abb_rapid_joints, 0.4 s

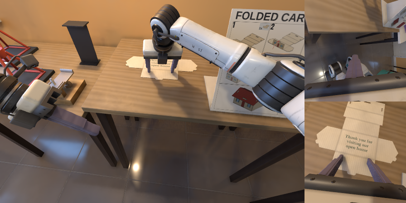R joints 81 5 -72 63 -128 85 54, 658 -14 18, 45 0 -89, 1 -100 0, 90. L joints 25 70 -16 132 -73 77 46, 334 168 49, 5 -64 -76, -7 -76 64, 0. Torso joints 216. Base. Head 2 49. Camera 148 3 383, 66 3 -75, 4 -100 0
T_ROB_R: MoveAbsJ [81.1,4.8,-72.5,63.0,-127.7,84.6,53.8], vmax, fine, tool0;
T_ROB_R: g_MoveTo 90.0;
T_ROB_L: MoveAbsJ [25.1,69.5,-16.0,131.5,-73.3,77.4,46.2], vmax, fine, tool0;
T_ROB_L: g_MoveTo 0.0;
Set_torso [216.3];
Set_base [0.0,0.0,0.0];
Set_head [2.2,48.6];

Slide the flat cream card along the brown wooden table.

T_ROB_R: MoveAbsJ [79.4,7.6,-73.2,72.4,-128.3,87.8,59.5], vmax, fine, tool0;
T_ROB_L: MoveAbsJ [25.3,69.4,-16.1,131.4,-73.3,77.5,46.3], vmax, fine, tool0;
